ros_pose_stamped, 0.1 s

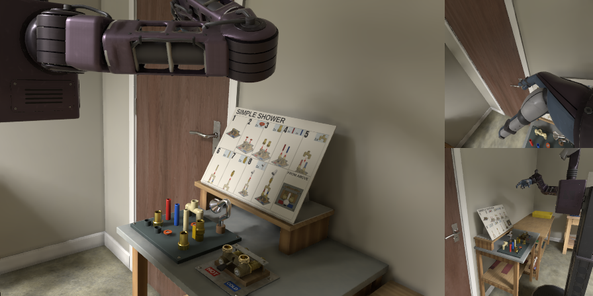R 390 26 556, -17 82 -55, 98 21 1, 81, tips 13 -11 103, 20 89 104, 5 90 105, -8 34 56, -18 33 51. Base. Camera -124 -842 513, 61 76 -23, 79 -62 6
pose: {position: {x: 0.3901, y: 0.0257, z: 0.5560}, orientation: {x: -0.552, y: -0.686, z: -0.301, w: 0.366}}
gripper: {position: 0.0806}
thumb: {thumb_x: 0.0126, thumb_y: -0.0106, thumb_z: 0.1032}
index: {index_x: 0.0198, index_y: 0.0889, index_z: 0.1043}
middle: {middle_x: 0.0052, middle_y: 0.0896, middle_z: 0.1053}
ring: {ring_x: -0.0085, ring_y: 0.0340, ring_z: 0.0562}
little: {little_x: -0.0181, little_y: 0.0325, little_z: 0.0507}
base: {forward: 0.0000, left: 0.0000, turn_left: 0.000}

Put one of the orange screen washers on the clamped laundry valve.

pose: {position: {x: 0.3751, y: 0.0462, z: 0.5539}, orientation: {x: -0.542, y: -0.626, z: -0.275, w: 0.488}}
thumb: {thumb_x: 0.0125, thumb_y: -0.0103, thumb_z: 0.1033}
index: {index_x: 0.0199, index_y: 0.0890, index_z: 0.1043}
middle: {middle_x: 0.0053, middle_y: 0.0896, middle_z: 0.1053}
ring: {ring_x: -0.0085, ring_y: 0.0342, ring_z: 0.0557}
little: {little_x: -0.0180, little_y: 0.0325, little_z: 0.0504}
base: {forward: -0.0001, left: 0.0003, turn_left: 0.000}
